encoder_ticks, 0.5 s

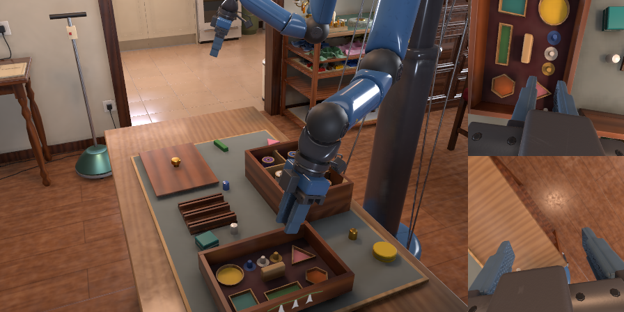R joints 18 2 121 0 -103 0, 471 -343 1022, 32 -10 -94, -31 -95 0, 94. L joints 44 18 76 11 -79 -34, 488 551 900, 31 5 -95, 17 -98 0, 26. Torso joints 791. Base. Camera 726 1176 1436, -18 -85 -50, -98 21 -2
2253,2067,3420,2048,881,2045,94,2546,2255,2917,2168,1145,1658,26,791,0,0,2048

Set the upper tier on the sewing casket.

2253,2067,3420,2048,881,2045,94,2582,2326,2754,2223,1276,1588,26,791,0,0,2048
